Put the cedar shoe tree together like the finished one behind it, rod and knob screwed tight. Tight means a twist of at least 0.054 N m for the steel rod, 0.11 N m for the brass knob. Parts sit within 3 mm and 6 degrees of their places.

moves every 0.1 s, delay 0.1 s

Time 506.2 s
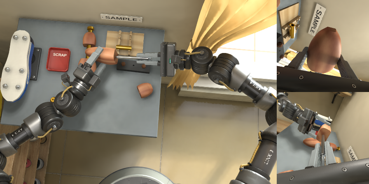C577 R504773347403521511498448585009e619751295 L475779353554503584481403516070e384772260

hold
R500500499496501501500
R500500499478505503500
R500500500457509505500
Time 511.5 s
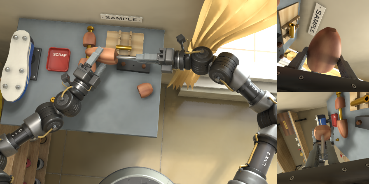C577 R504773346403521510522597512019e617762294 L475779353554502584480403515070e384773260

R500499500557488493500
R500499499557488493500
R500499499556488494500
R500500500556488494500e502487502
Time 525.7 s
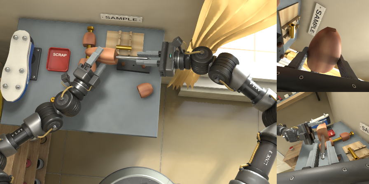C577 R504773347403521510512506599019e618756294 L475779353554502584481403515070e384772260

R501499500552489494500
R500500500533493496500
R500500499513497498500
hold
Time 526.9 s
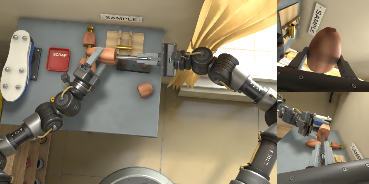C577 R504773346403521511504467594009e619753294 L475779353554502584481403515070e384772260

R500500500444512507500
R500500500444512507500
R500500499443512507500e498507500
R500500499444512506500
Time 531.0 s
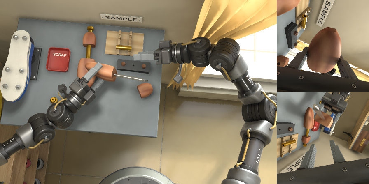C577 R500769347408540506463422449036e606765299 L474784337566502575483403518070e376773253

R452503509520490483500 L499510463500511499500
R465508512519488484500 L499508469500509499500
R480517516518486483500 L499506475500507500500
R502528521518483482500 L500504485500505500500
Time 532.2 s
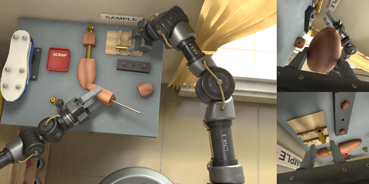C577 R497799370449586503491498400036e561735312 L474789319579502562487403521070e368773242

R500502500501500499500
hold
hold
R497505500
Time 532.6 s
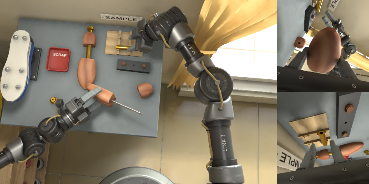C577 R497801370450587504492500400036e560736312 L474789319579502562487403520070e368773242

R493510500
R489516500
R487519500
R488520500
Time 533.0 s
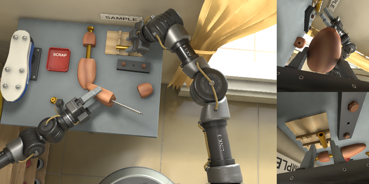C577 R495804370450587504492500400036e556738312 L474789319579502562487403520070e368773242

R490517501
R493512500
R495508500
hold
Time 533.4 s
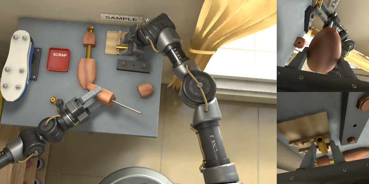C577 R490812370450587504492500400036e550742311 L474789319579502562487403520070e368773242

hold
hold
R500499500500500500464
hold
hold
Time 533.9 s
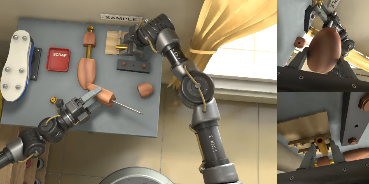C577 R490812370450587504492500400034e549742310 L474789319579502562487403520070e368773242

hold
hold
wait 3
R500496499
R500492499
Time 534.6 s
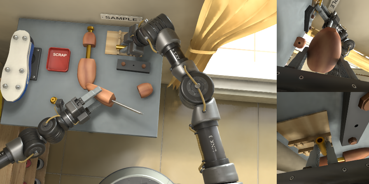C577 R490812370450587504492500400017e548742310 L474789319579502562487403520070e368773242

R501482500501499500500 L499499501
R501474501502498500500 L498498504500498499500
R501465503507496499500 L492496513500493499500
R500459505513494498500 L486494523500488500500
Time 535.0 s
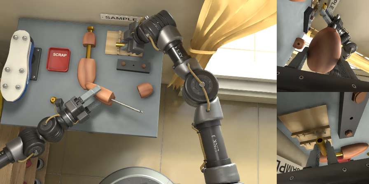C577 R490804371450587505494502400017e550739311 L473788320577502563486403520070e368773243

R502454506520490498500 L479490535501482500500e505500506
R505453505525487498500e547478500 L474487543502478499500e509502510
R512456498528487496500 L470487548502475499500
R519463489528487494500 L469487548502475500500
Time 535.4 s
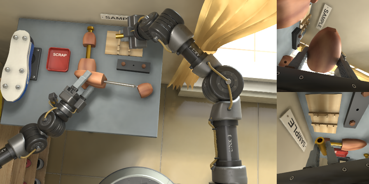C577 R491786373451584524509532406017e565730312 L463784336558501582481403514070e370774245

R523470482526488494500 L470487545501476500500
R523478478522489494500 L474488538501479500500
R518486481516492495500 L480492528501484499500
R511491488510495497500 L488495517501490499500e510501509
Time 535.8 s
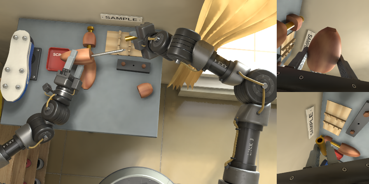C577 R501774366452575546526562426017e587725309 L452780353529499596478403506070e376777251

R504496494505498498500 L493497508
L497498503500498500500
hold
hold
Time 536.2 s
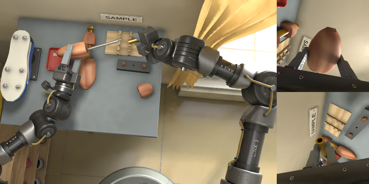C577 R503773364453573549530566431017e593724307 L449779356523499597477403505070e379777253

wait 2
R499497501
R497495503500499500500
R493493504
R490493503
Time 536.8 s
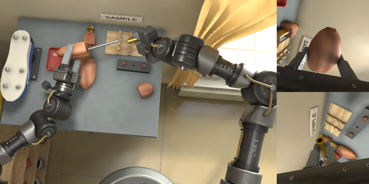C577 R502772365453573549530566431017e592724308 L449779356523499597477403505070e379777253

R487496501
R486499499
R487501498
R488501497500500501500
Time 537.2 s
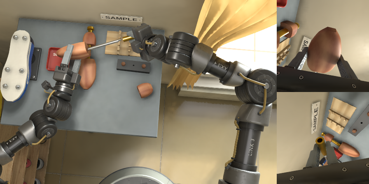C577 R497770365452573549530565431017e587723309 L449779356523499597477403505070e379777253

R490501497
R492501498
R495501499
R497501499
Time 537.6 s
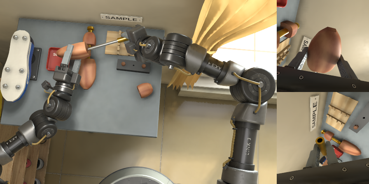C577 R493771364452573549530566431017e583723309 L449779356523499597477403505070e379777253

R499500499
hold
hold
hold
R497500499
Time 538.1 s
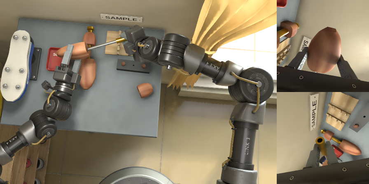C577 R492771364452573549530566431017e583723310 L449779356523499597477403505070e379777253

R493501498
R486502496
R480504495
R475505494e478499503
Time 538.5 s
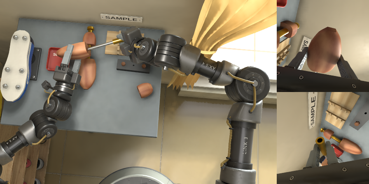C577 R488772363452573548530566431017e580724310 L449779356523499597477403505070e379777253

R474505494e478498502
R473505494
R472505493
R474505494
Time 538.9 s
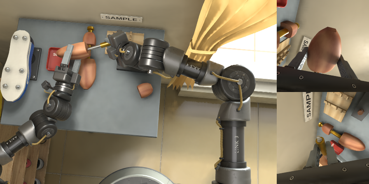C577 R477775361452573548530566431017e571724311 L449779356523499597477403505070e379777253

R476504494
R482503495
R488502496
R493501498
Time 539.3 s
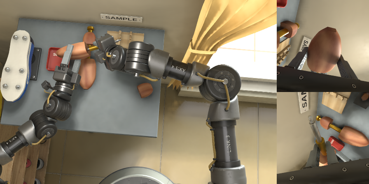C577 R468777359452573549530566431017e562725311 L449779356523499597477403505070e379777253

R496500499500499500519
hold
hold
hold
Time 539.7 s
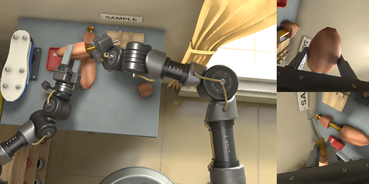C577 R466777358452573548530566431025e560725311 L449779356523499597477403505070e379777253

hold
L500499499501500499500
hold
hold
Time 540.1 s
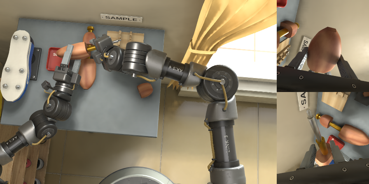C577 R466777358452573548530566431036e560725311 L449779356523499597477403504070e379777253

hold
R503496497
R507491494
R513484488 L501499500
R519480483499500500538 L501498500
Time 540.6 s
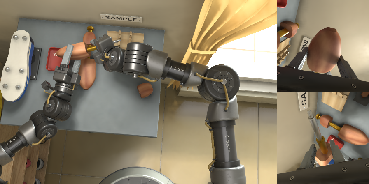C577 R467775357452573548530566431036e561724311 L449779356523499597477403504070e379777253

R526484479496500500500 L501498500
R531494477493499500500 L501498501
R537507476489499500500e537500497 L502499502
R540518477486498500500 L503498502
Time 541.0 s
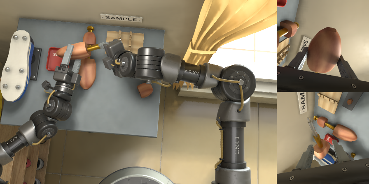C577 R477769349451575545531562428055e571720310 L450779356523499597477403504070e379777253

R542524477485498500500 L503498502
R542526477485498500500 L503498502
R542527478483498500500 L504498503
R541528480481498500500 L505497504
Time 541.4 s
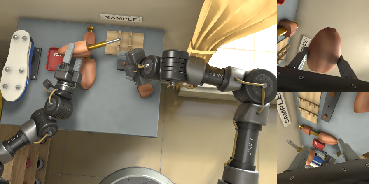C577 R494778340450582528532547418074e588725309 L451778357523499597477403504070e380777254

R540530482478497499500 L506497505
R538532485476497498500 L507497506500501500500
R531531489477498497500 L507497507
R523527491480498498500 L505496506
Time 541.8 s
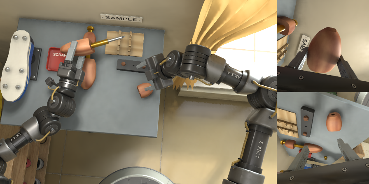C577 R511790333451587500536520409074e600733306 L453778360523499597477403504070e382777256

R513520493487498498500 L504497503
R505513496494499499500 L502498501
R501506498498500499500
hold
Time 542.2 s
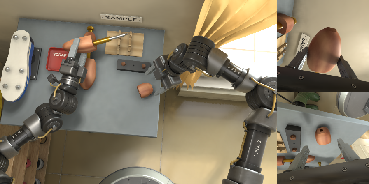C577 R518799330453587482538501408074e599737306 L455777362524499597478403505070e384776258

hold
R498503499
R496507498
R493513496
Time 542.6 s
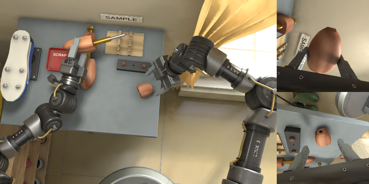C577 R518800330454587481538500407074e599737306 L455777362524499597478403505070e384776258

R490518496e494508503
R488521495
R488520496
R490517496
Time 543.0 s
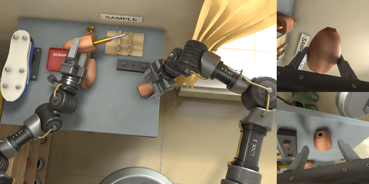C577 R514807328454587481538500408074e597741307 L455777361524499597478403505070e384776258

R493514497
R495509498
R497506498
hold
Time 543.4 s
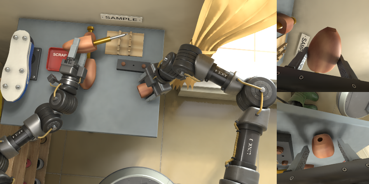C577 R510813327454587481538500407074e594745308 L455777362524499597478403505070e384776258

hold
R500499500
R500499500500500500460
R500500500500500500460
